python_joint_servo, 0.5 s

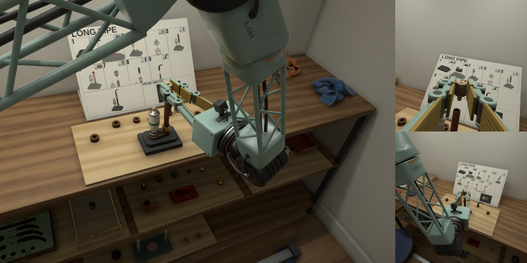R joints -1 63 98 77 93 18, 741 343 226, -25 97 -2, 97 25 1, 22. Torso joints 158. Camera 453 -324 732, 37 64 -67, 90 -43 9
arm.servo_j([-0.020, 1.098, 1.709, 1.345, 1.629, 0.313])
arm.gripper.move(0.022)
torso.move(0.158)

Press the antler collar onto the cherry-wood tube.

arm.servo_j([-0.021, 1.124, 1.700, 1.350, 1.641, 0.307])
arm.gripper.move(0.001)
